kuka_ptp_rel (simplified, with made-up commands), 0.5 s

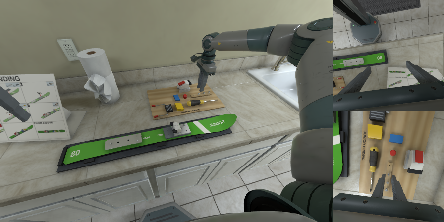R joints 109 42 -122 78 -72 75 -61, 698 -371 73, 0 0 -100, 100 0 0, 24. L joints 123 67 -92 120 -64 108 -123, 439 374 274, 0 0 -100, 0 100 0, 128. Torso joints 712. Base. Head -14 46. Camera 134 -18 524, 67 -16 -72, -23 -97 0

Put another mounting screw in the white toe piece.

R: PTP_REL {A1 -1.43, A2 -0.04, A3 -0.11, A4 0.02, A5 -0.69, A6 -1.35, A7 0.20}
